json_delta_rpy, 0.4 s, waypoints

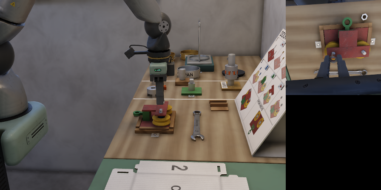R 198 -427 98, 0 0 -100, 100 3 0, 16. Camera -811 -531 459, 94 14 -32, 14 -99 -4

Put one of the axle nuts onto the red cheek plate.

{"arm": {"position": {"x": 0.0, "y": -1.6, "z": -16.9}, "rotation": {"roll": 0.1, "pitch": 0.0, "yaw": 11.3}, "grip": 0.00}}
